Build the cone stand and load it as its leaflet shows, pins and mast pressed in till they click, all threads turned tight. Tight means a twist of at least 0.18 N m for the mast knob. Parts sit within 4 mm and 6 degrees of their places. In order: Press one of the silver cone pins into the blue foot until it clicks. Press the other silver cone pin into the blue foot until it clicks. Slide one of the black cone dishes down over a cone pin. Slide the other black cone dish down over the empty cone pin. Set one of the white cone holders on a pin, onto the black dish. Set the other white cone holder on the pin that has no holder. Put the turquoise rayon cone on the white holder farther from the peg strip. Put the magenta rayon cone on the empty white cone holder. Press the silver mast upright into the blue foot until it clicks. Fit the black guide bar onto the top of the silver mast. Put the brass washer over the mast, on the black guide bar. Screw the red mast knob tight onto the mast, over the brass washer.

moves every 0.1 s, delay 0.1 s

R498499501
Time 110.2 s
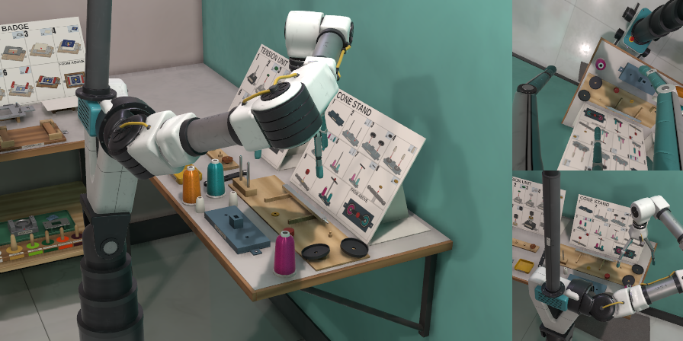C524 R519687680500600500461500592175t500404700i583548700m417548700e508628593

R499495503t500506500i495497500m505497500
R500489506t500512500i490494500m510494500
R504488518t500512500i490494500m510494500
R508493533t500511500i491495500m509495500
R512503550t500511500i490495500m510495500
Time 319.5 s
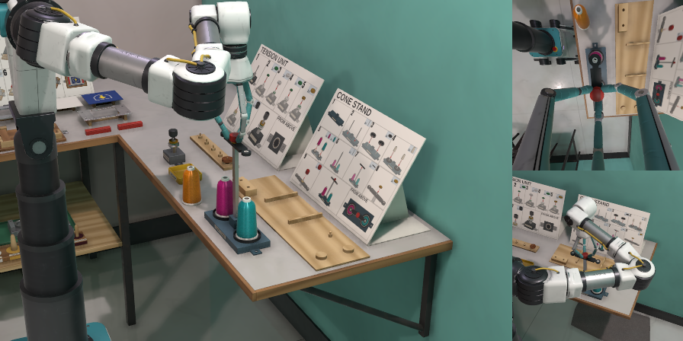C524 R481692724500600500599500483021t500483699i514506698m485511699e466631634

R499499499499520500500i471501490m519471487
R499499500500500500500
Ri471503490m518470487
R498499500
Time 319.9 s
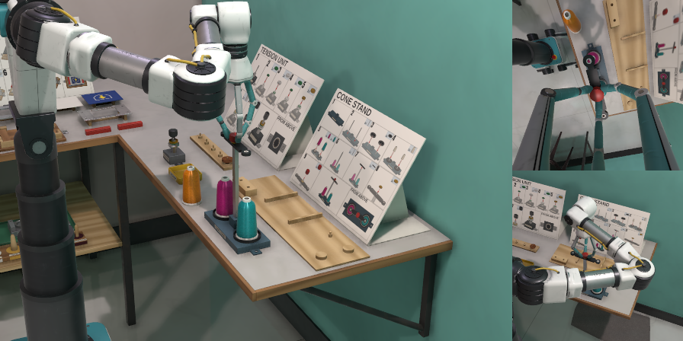C524 R481692724500600500595500468021t500483699i514505698m486511699e466632635

hold
hold
Rt500518494i474499492m521474488
R498498499t500509498i488499497m510488496
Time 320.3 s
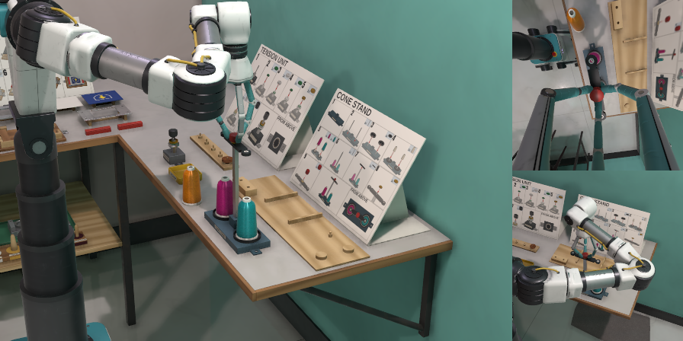C524 R481692724500600500597500475021t500483699i513506698m485511699e466632634

Rt500499500i500501500m500500501
R499497500i500501500m499500500
R499496500t500499500i500502500m498500500
R499491500t500499499i500502499m497500499
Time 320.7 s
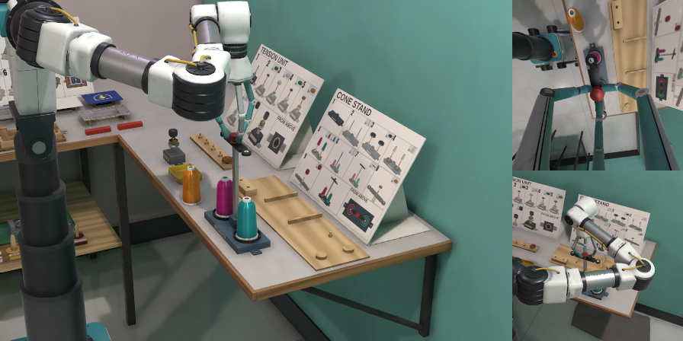C524 R481692724500600500597500475025t500481699i516506699m485513700e466632634

R498483501t500497499i501502499m497501499
R498471501t500490500i509507500m492503500
R498460501t500484501i515510501m488505501
R498452501t500483501i516511501m485507501
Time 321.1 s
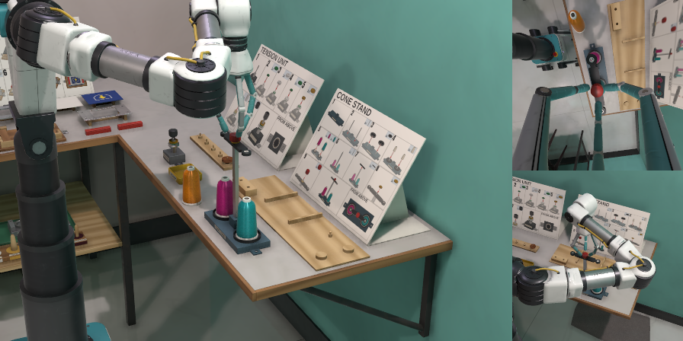C524 R481686724500600500597500474039t500472699i522512699m478514699e467630635

R498450501t500484500i515509500m484508500e503472501
R498457501t500491500e502468501
R498467501i505503500e500472498
R498480501e499483497
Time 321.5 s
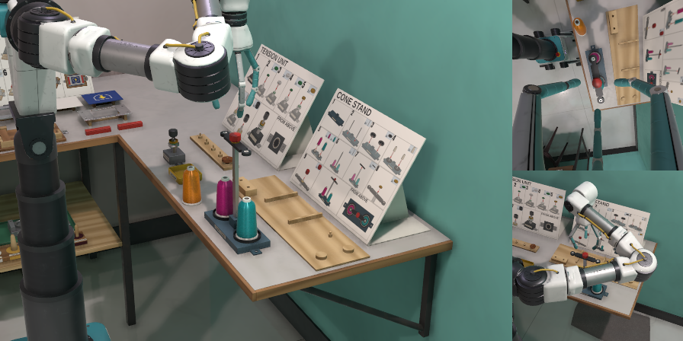C524 R481673724500600500597500474076t500455699i538522699m461522700e468622636

Re499492498
hold
hold
hold
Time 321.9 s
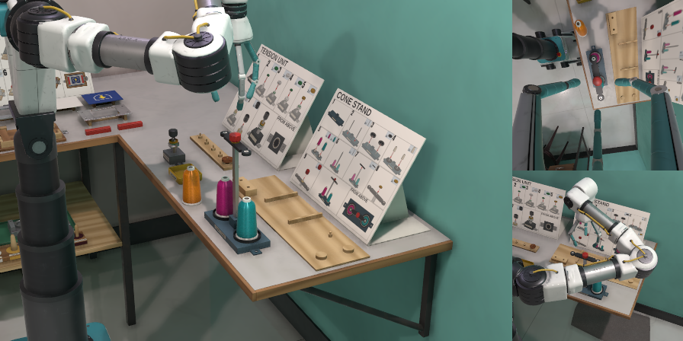C524 R481668724500600500597500474079t500454699i540523699m460523699e468617636

hold
hold
hold
hold
